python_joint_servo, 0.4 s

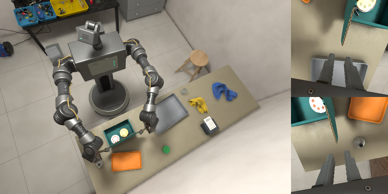R joints 109 11 -132 48 -72 41 -146, 682 -261 220, 0 4 -100, 100 6 0, 20. L joints 109 2 -124 53 -73 36 -126, 661 133 220, 0 -4 -100, -100 -5 0, 20. Torso joints 735. Base. Camera 741 -94 1367, -25 26 -93, 42 90 14
right.servo_j([1.897, 0.185, -2.305, 0.831, -1.251, 0.714, -2.553])
right.gripper.move(0.020)
left.servo_j([1.895, 0.031, -2.161, 0.917, -1.269, 0.628, -2.198])
left.gripper.move(0.020)
torso.move(0.735)
base.move(0.000, 0.000, 0.000)

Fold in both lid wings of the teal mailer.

right.servo_j([1.890, 0.181, -2.287, 0.845, -1.247, 0.695, -2.528])
left.servo_j([1.886, 0.017, -2.156, 0.912, -1.263, 0.620, -2.182])
